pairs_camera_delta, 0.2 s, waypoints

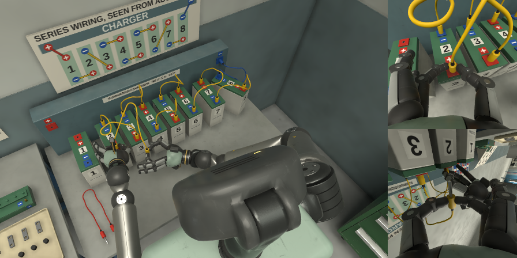R -189 91 1119, -99 -13 7, -14 82 -56, 9, tips 0 -16 128, 23 78 145, 0 11 130, -23 78 145. L -319 72 1146, -28 -39 88, 96 -12 25, 12, tips 0 16 144, 23 -78 145, 0 -14 147, -23 -78 145. Base. Camera 1918, 2 -57 -82

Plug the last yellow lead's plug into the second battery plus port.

R: position x=+0 y=+0 z=+0 grip=-9 thumb thumb_x=+0 thumb_y=+8 thumb_z=-4 index index_x=+0 index_y=+0 index_z=+0 middle middle_x=+0 middle_y=-13 middle_z=-8 ring ring_x=+0 ring_y=+0 ring_z=+0 | L: position x=+3 y=+4 z=-7 rotation rx=-0.2 ry=+0.0 rz=+0.0 grip=+1 thumb thumb_x=+0 thumb_y=+1 thumb_z=+0 index index_x=+0 index_y=+0 index_z=+0 middle middle_x=+0 middle_y=+0 middle_z=-1 ring ring_x=+0 ring_y=+0 ring_z=+0 | base forward=+0 left=+0 turn_left=+0.0
